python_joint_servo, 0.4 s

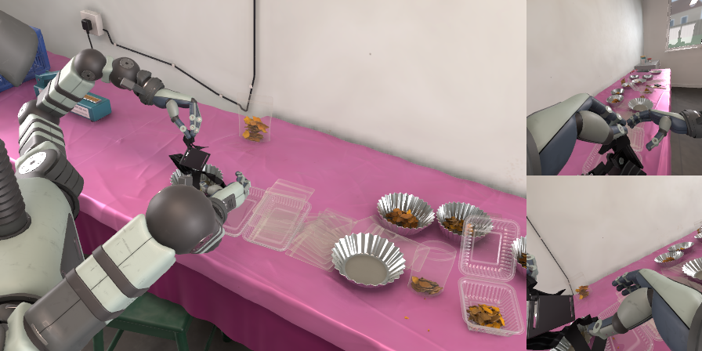R joints 127 -11 46 107 -18 44 33, 414 259 172, -13 96 -25, 99 14 4, 70, tips 13 -2 104, 18 81 105, 3 81 105, -10 81 102. L joints 113 107 115 129 64 -27 -29, 360 321 267, 21 -67 -71, -98 -10 -19, 0, tips 13 -31 105, 19 -42 105, 4 -40 105, -11 -38 102. Torso joints 560. Camera 308 -646 843, 18 79 -59, 98 -21 1
right.servo_j([2.212, -0.200, 0.801, 1.867, -0.322, 0.762, 0.570])
right.gripper.move(0.070)
right.move_thumb(0.013, -0.002, 0.104)
right.move_index(0.018, 0.081, 0.105)
right.move_middle(0.003, 0.081, 0.105)
right.move_ring(-0.010, 0.081, 0.102)
left.servo_j([1.979, 1.869, 2.007, 2.260, 1.115, -0.473, -0.501])
left.gripper.move(0.000)
left.move_thumb(0.013, -0.031, 0.105)
left.move_index(0.019, -0.042, 0.105)
left.move_middle(0.004, -0.040, 0.105)
left.move_ring(-0.011, -0.038, 0.102)
torso.move(0.560)

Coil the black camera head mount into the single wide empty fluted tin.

right.servo_j([2.110, -0.231, 0.836, 1.822, -0.299, 0.794, 0.505])
right.gripper.move(0.081)
right.move_thumb(0.013, -0.010, 0.103)
right.move_index(0.018, 0.089, 0.104)
right.move_middle(0.003, 0.089, 0.105)
right.move_ring(-0.010, 0.090, 0.102)
left.servo_j([1.978, 1.870, 2.005, 2.260, 1.114, -0.473, -0.502])
left.move_thumb(0.018, -0.067, 0.084)
left.move_index(0.014, -0.019, 0.093)
left.move_middle(0.004, -0.029, 0.099)
left.move_ring(-0.010, -0.039, 0.102)
